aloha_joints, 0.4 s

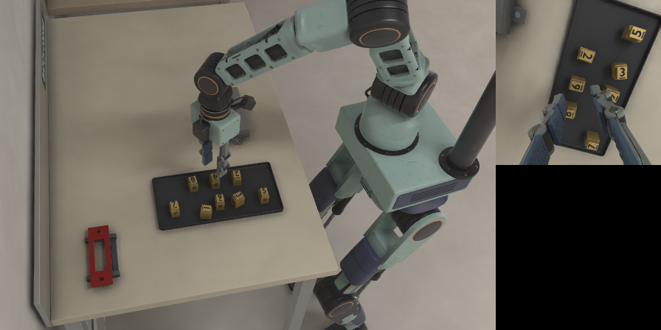R joints -32 32 -53 122 37 44 -69, 422 -85 98, -1 -1 -100, -41 91 -1, 37. Torso joints 392. Base. Camera 683 683 1134, -25 -56 -79, -94 34 6
[-0.563, 0.562, -0.923, 2.121, 0.640, 0.770, -1.197, 0.27, 0.392, 0.000, 0.000, 0.000]

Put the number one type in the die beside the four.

[-0.565, 0.569, -0.736, 2.023, 0.544, 0.756, -1.556, 0.27, 0.391, 0.000, 0.000, 0.000]
